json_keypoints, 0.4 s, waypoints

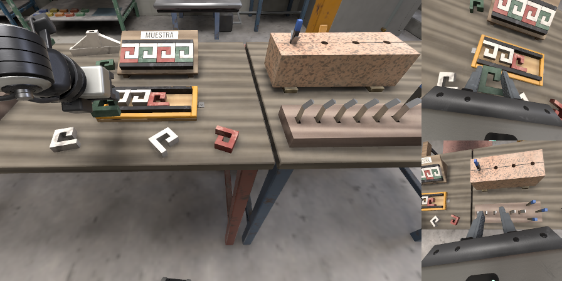R 469 -299 311, 56 15 -82, 26 -97 0, 33. L 455 263 107, 66 11 -74, 16 -99 0, 42. Base. Camera 117 5 379, 64 5 -76, 7 -100 0
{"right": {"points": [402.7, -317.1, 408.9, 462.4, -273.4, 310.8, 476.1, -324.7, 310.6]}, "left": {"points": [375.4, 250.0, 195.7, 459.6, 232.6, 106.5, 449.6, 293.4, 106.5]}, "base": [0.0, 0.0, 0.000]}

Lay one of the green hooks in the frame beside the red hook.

{"right": {"points": [402.7, -316.8, 409.0, 462.4, -273.1, 310.8, 476.1, -324.5, 310.7]}, "left": {"points": [375.0, 250.3, 195.9, 458.5, 237.7, 106.8, 450.2, 288.6, 106.8]}, "base": [0.0, 0.0, -0.130]}
